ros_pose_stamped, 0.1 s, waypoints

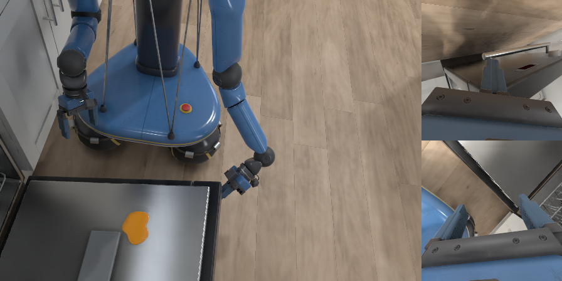R 346 -170 431, 34 6 -94, 77 -58 24, 94. L 419 307 219, 57 -63 -52, 82 38 43, 0. Camera 1026 179 1491, -55 5 -83, -10 99 13
right_pose: {position: {x: 0.3464, y: -0.1697, z: 0.4310}, orientation: {x: 0.874, y: 0.453, z: 0.165, w: 0.053}}
right_gripper: {position: 0.0940}
left_pose: {position: {x: 0.4186, y: 0.3068, z: 0.2194}, orientation: {x: 0.550, y: 0.677, z: -0.072, w: 0.483}}
left_gripper: {position: 0.0000}

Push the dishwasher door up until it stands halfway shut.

right_pose: {position: {x: 0.3463, y: -0.1699, z: 0.4305}, orientation: {x: 0.874, y: 0.453, z: 0.166, w: 0.053}}
left_pose: {position: {x: 0.4172, y: 0.3004, z: 0.2544}, orientation: {x: 0.551, y: 0.677, z: -0.068, w: 0.483}}
